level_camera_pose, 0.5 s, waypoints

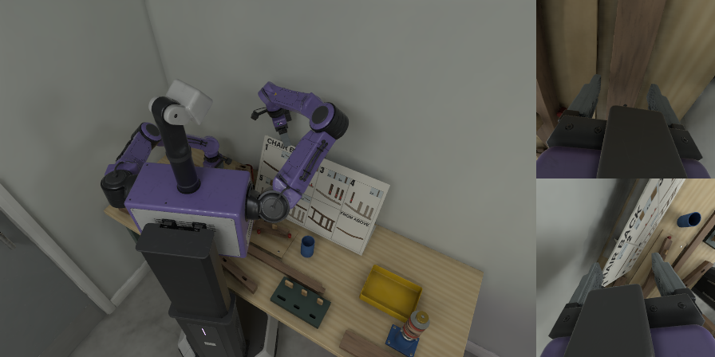R 41 976 1068, 26 97 -3, 13 -6 -99, 80. L -299 1326 1176, 0 100 0, 53 0 85, 76. Base. Camera 1381, -2 76 65, 100 3 0
R510744517526597497513494401080 L425831544500600500553500585076 B500500500

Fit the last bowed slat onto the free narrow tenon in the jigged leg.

L425839544500600500553500585076
